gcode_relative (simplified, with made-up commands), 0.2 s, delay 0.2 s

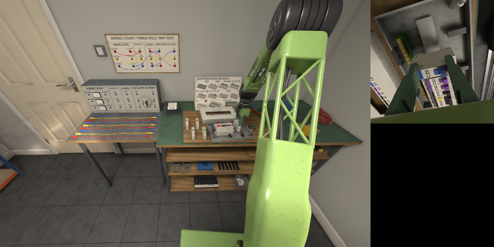R 807 -137 99, 0 0 -100, -99 -16 0, 44. Base. Head 3 38. Camera 26 200 694, 78 4 -62, 6 -100 0

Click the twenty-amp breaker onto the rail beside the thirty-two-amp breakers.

G91 G1 X-1.2 Y8.8 Z-6.8 A0.0 B0.0 C0.0 S29.2
